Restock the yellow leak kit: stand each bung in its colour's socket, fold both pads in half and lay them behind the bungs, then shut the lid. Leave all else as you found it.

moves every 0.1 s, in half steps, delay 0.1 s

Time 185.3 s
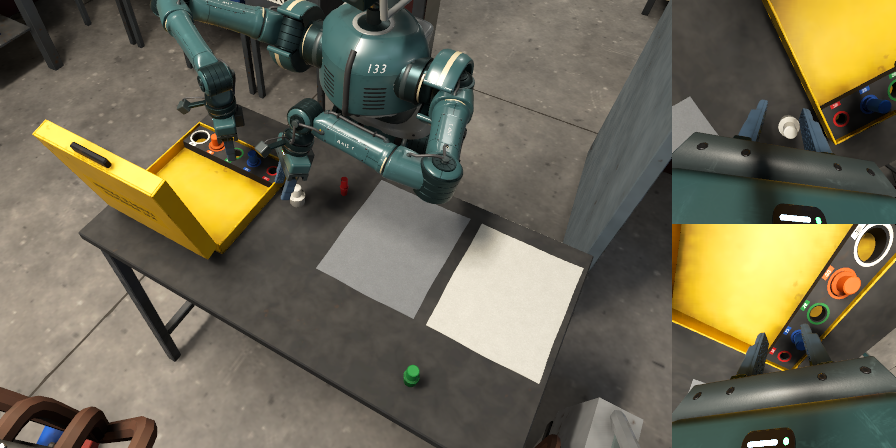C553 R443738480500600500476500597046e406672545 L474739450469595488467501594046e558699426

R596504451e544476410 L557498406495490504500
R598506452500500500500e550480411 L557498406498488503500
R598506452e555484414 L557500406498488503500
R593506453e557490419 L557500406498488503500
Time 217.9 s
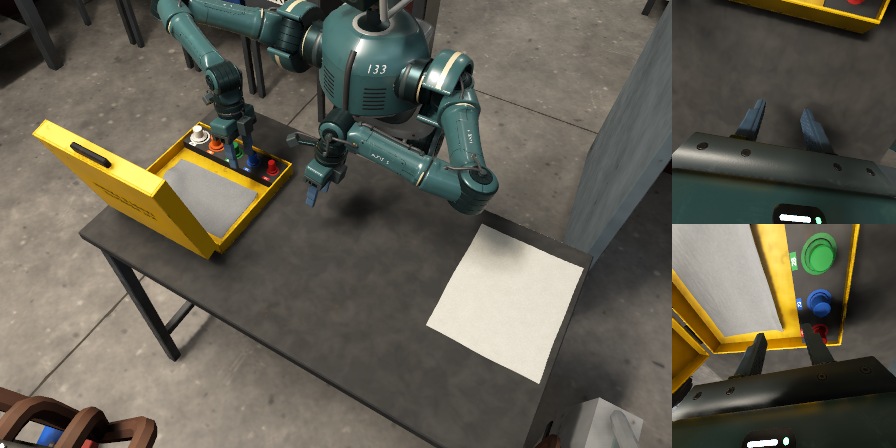C553 R450740476508598481550513586050e405675545 L496741448478598498551513585050e580704425

R595504453504500497500 L593504453505502496500
R594504454505502496500 L593504453505502496500
R593504453 L594504452505500496500
R593502453502500497500e560488417 L595504453505500496500
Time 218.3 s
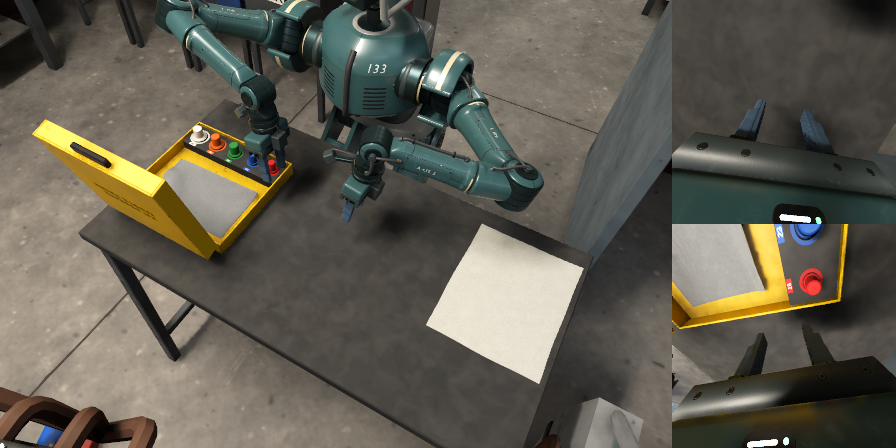C553 R471741466510598484551509586050e415671524 L517742438481598501552509585050e603706430

R594504454505500496500e567490421 L595502453504502497500
R595502453 L593502453504502497500
R595504453502502497500 L593504453505500496500
R593504453504502497500 L593504453505500496500
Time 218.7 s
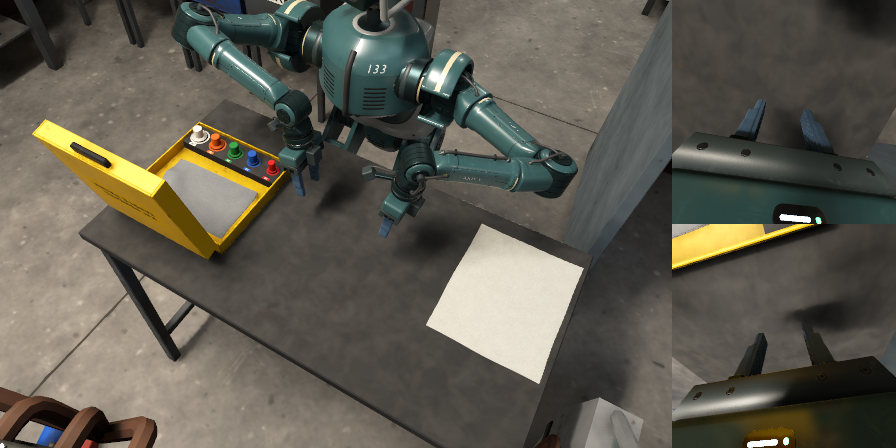C553 R492742456512598487551505586050e431670507 L537742428483598505552505585050e620706441

R593504453505502496500 L594504454504500497500
R593502453 L594504454504502497500
R589502456502500497500 L587502455504502497500
R570502466502500497500 L571502464504500497500
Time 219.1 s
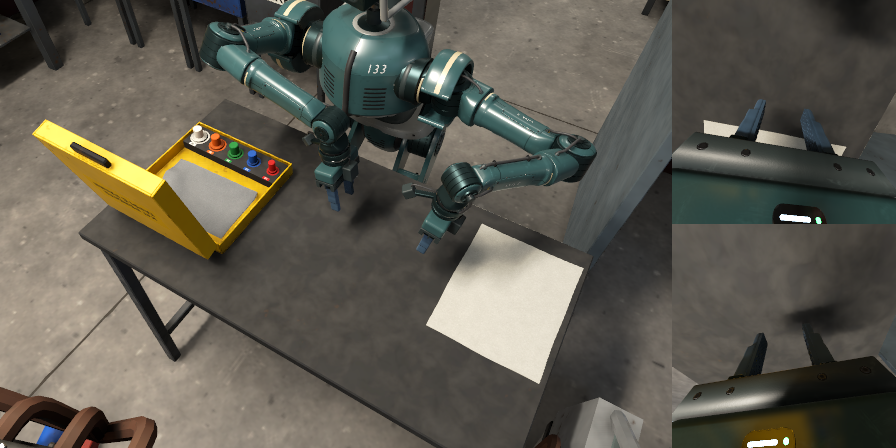C553 R513743446514599490552501585050e448674495 L558743418484598508553502585050e631706451

R548502476 L548502476
R525500489 L523500488501500498500
R509500496500500500500
L500500500
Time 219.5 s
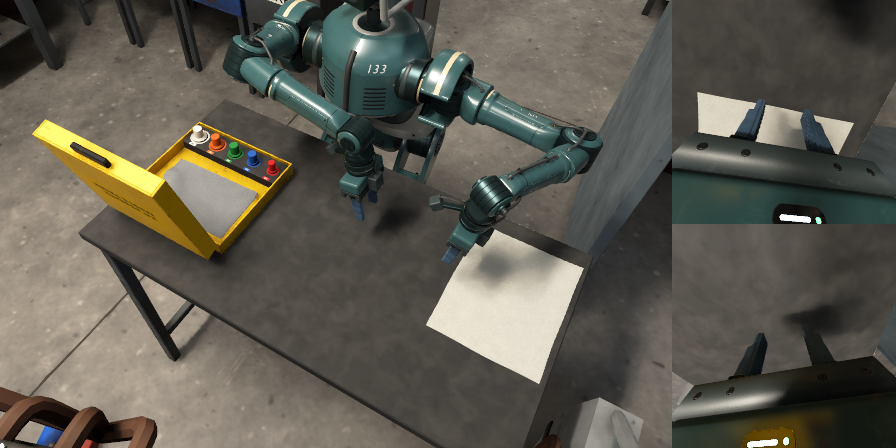C553 R522743442515599491553500585050e455676492 L567743413485598510553500585050e633705453

hold
hold
B500503500
B500507500
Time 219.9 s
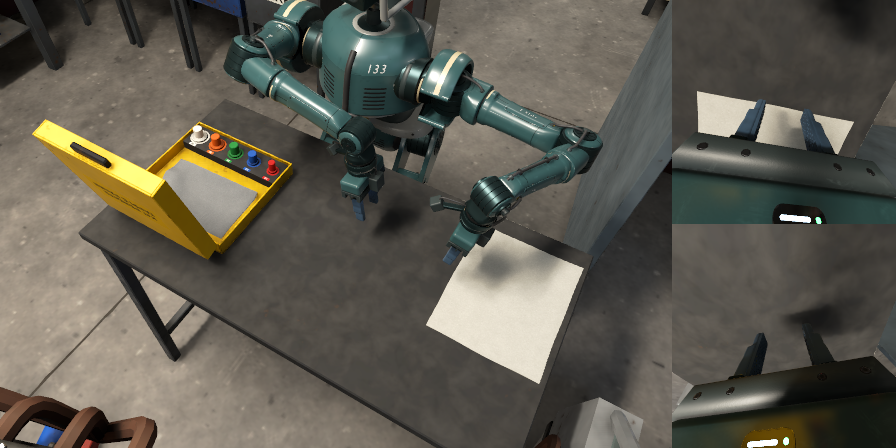C553 R522743441515598491553500585050e455676492 L567743413486598509553500585050e633705453

B499512500
B499516500
R500500500 B500521500
B500525500
